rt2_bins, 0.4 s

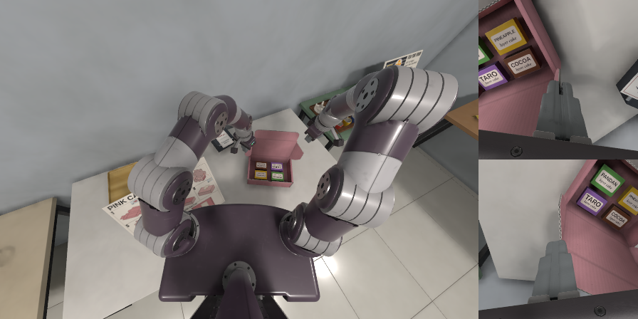R 443 -310 301, 20 1 -98, -59 80 -11, 0. L 462 -34 194, 10 -10 -99, 65 76 -1, 2. Base. Head 0 60. Camera 9 -1 869, 50 0 -87, 0 -100 0

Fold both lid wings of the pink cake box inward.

0 147 194 139 134 119 149 255 129 128 128 128 128 128 255 128 128 128 128 128
